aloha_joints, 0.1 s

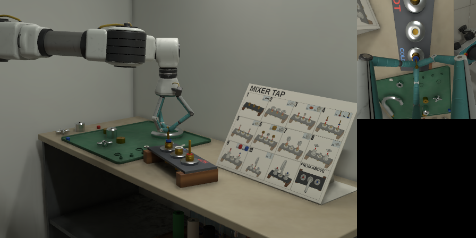R joints 85 93 -91 112 87 -83 -87, 410 -566 94, 0 0 -100, -29 96 0, 3, tips 0 -8 166, 7 4 167, -7 4 167. Torso joints 368. Base. Camera -1182 -1189 571, 91 34 -24, 35 -94 1
[1.482, 1.615, -1.586, 1.961, 1.520, -1.449, -1.511, 0.02, 0.000, -0.008, 0.166, 0.007, 0.004, 0.167, -0.007, 0.004, 0.167, 0.368, 0.000, 0.000, 0.000]

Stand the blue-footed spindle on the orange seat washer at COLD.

[1.471, 1.613, -1.592, 1.960, 1.513, -1.432, -1.508, 0.00, 0.000, -0.002, 0.163, -0.001, 0.000, 0.162, 0.001, -0.001, 0.162, 0.368, 0.000, 0.000, 0.000]
